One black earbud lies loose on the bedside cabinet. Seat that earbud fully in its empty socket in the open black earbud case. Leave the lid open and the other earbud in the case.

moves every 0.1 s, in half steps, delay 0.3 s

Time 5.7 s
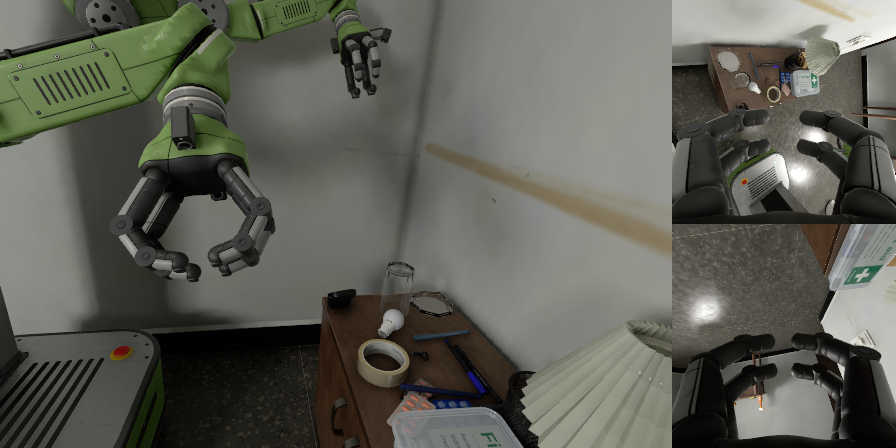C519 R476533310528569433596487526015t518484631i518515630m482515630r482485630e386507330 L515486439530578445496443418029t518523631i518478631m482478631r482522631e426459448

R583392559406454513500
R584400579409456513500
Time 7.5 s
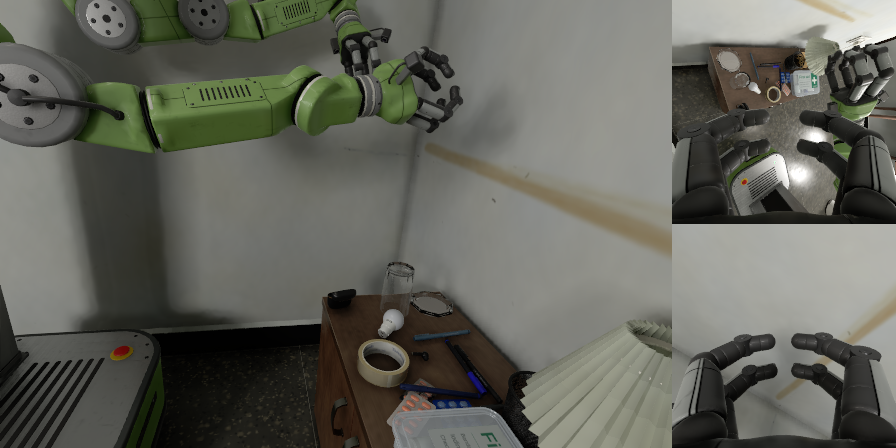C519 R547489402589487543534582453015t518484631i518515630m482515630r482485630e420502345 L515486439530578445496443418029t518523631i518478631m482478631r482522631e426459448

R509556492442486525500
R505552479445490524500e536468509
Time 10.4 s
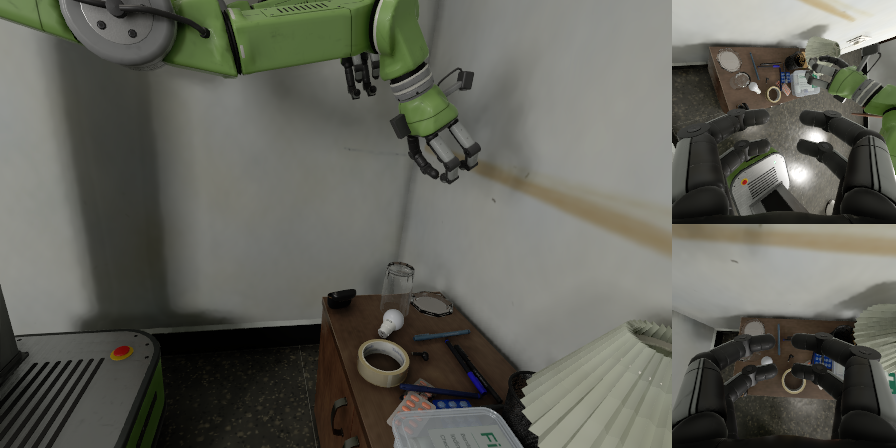C519 R549522386557581517528500404015t518484631i518515630m482515630r482485630e441482350 L515487439530578445496443418029t518523631i518478631m482478631r482522631e426460448

R497548500e503544502 L497548500e503546502
R498550499e502544501 L498550499e503548500
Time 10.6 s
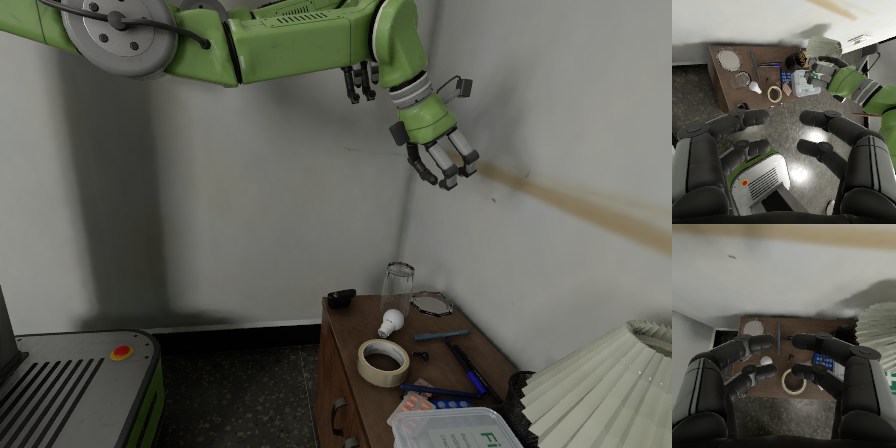C519 R549526386557581517528500404015t518484631i518515630m482515630r482485630e441487350 L515491439530578445496443418029t518523631i518478631m482478631r482522631e426465448

R498548499e503544500 L497548498e504546501
R498544499e504544501 L497544498e504544501
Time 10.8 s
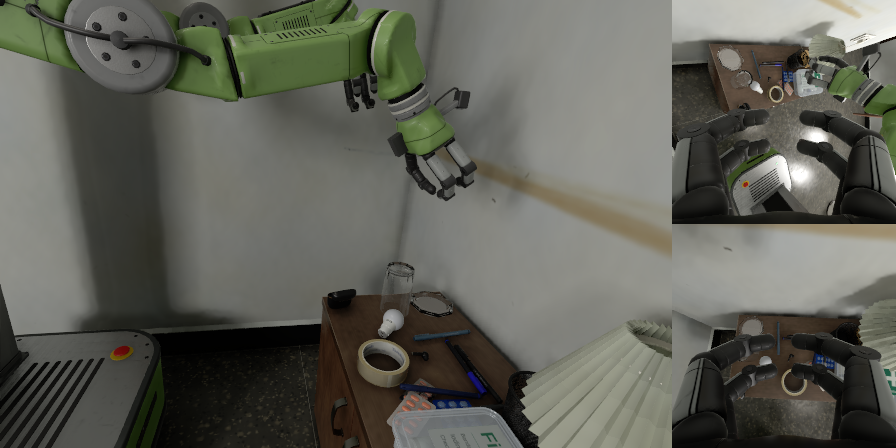C519 R549529386556581517528500404015t518484631i518515630m482515630r482485630e441489350 L515495439530578445496443418029t518523631i518478631m482478631r482522631e426468448

R498542499e504544501 L498540499e504542501
R498544499e504544501 L498542499e504544501
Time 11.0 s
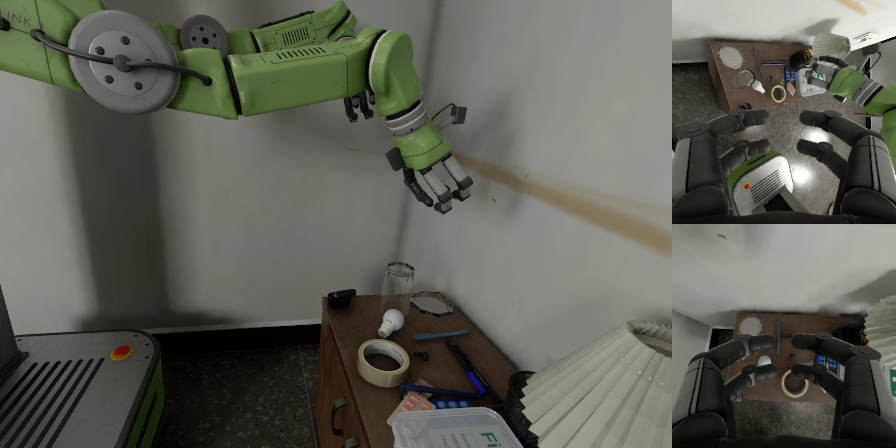C519 R549535387556581517528500404015t518484631i518515630m482515630r482485630e441494350 L515501439530578445496443418029t518523631i518478631m482478631r482522631e426473448

R498544499e503544500 L498544499e504546501
R498542499e502544501 L498544499e504544501
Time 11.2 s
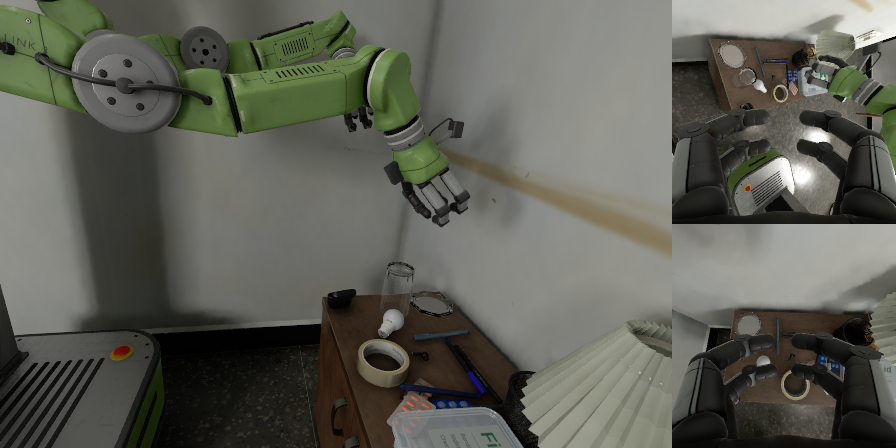C519 R549540386556581517528500404015t518484631i518515630m482515630r482485630e441499350 L515506439530578445496443418029t518523631i518478631m482478631r482522631e425478448

R498542499e502544501 L498542499e504544501
R498544499e503544502 L497544498e504544501
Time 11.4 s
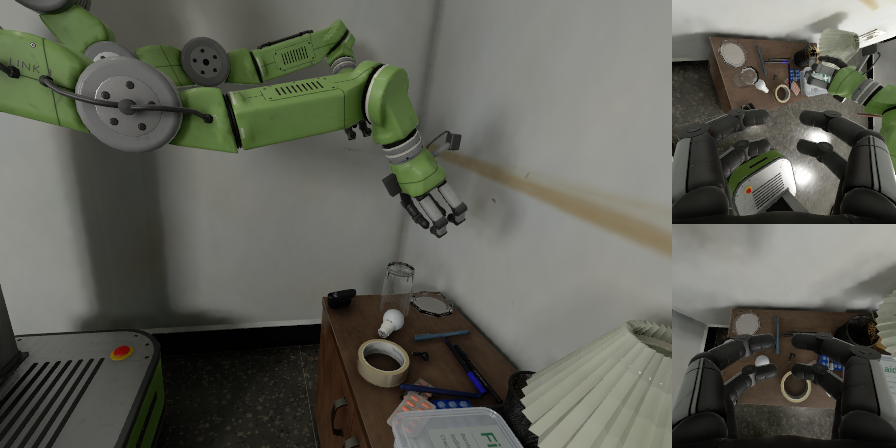C519 R549545386556581517528500404015t518484631i518515630m482515630r482485630e441504350 L515511439530578445496443418029t518523631i518478631m482478631r482522631e426483448

R498540499e503542502 L497540498e504542501
R498540499e502540501 L498540499e504542501
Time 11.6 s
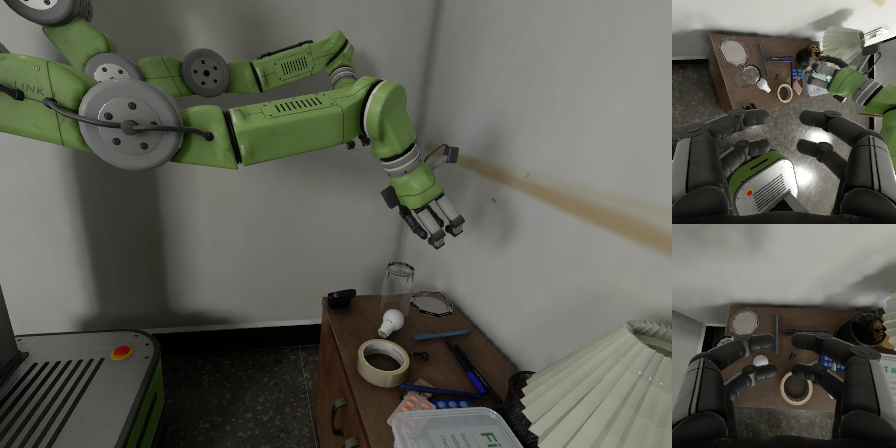C519 R549551386556581517528500404015t518484631i518515630m482515630r482485630e441512350 L515517439530578445496443418029t518523631i518478631m482478631r482522631e426490448

R498540499e502540501 L497540500e503540502
R498542499e502540501 L497540500e503540502
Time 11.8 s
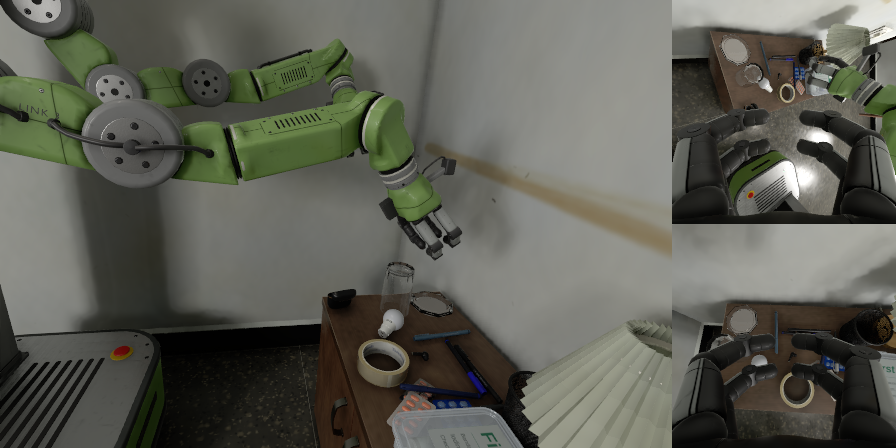C519 R549555386556581517528500404015t518484631i518515630m482515630r482485630e441514350 L515521439530578445496443418029t518523631i518478631m482478631r482522631e426493448

R498538499e503540502 L498538499e504540501
R497540500e502540501 L498540499e504540501
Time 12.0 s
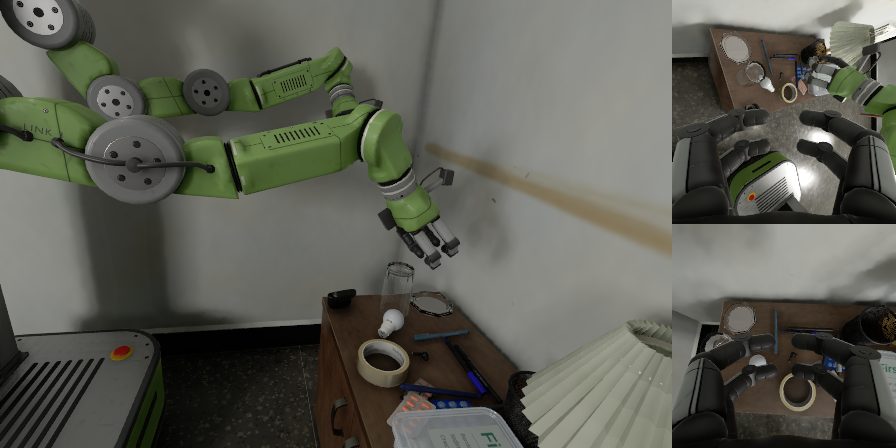C519 R549559386556581517528500404015t518484631i518515630m482515630r482485630e441519350 L515525438530578445496443418029t518523631i518478631m482478631r482522631e426498448

R497536500e502538501 L498538499e504538501
R498538499e502538501 L498538499e504538501
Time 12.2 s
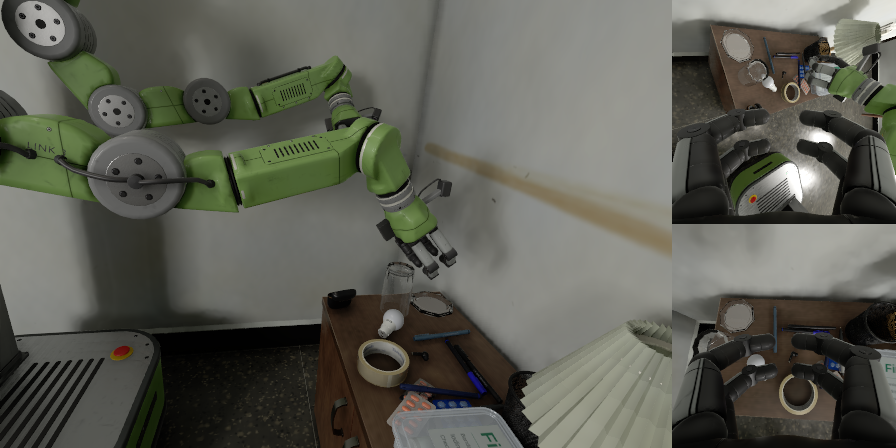C519 R549564386556581517528500404015t518484631i518515630m482515630r482485630e441523350 L515530439530578445496443418029t518523631i518478631m482478631r482522631e425502448

R498538499e504538501 L498538499e504538501
R498538499e504538501 L498538499e503538500
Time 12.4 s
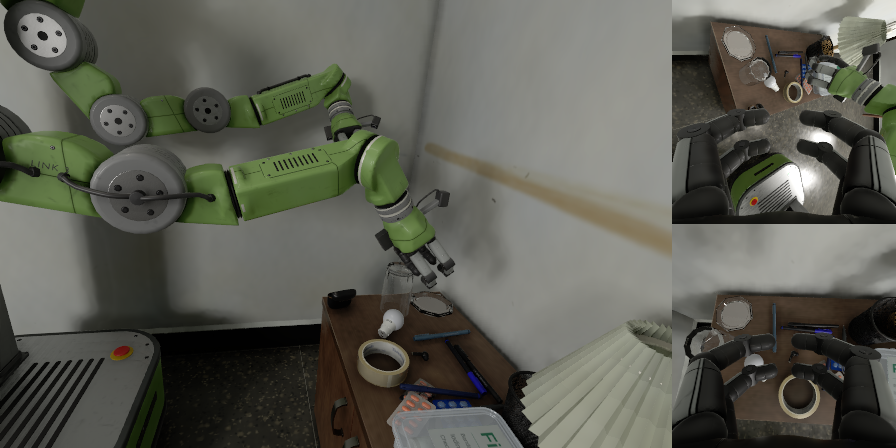C519 R549569386556581517528500404015t518484631i518515630m482515630r482485630e441528350 L515534439530578445496443418029t518523631i518478631m482478631r482522631e426506448

R498536499e504538501 L498534499e504538501
R498538499e503538500 L497538498e504540501
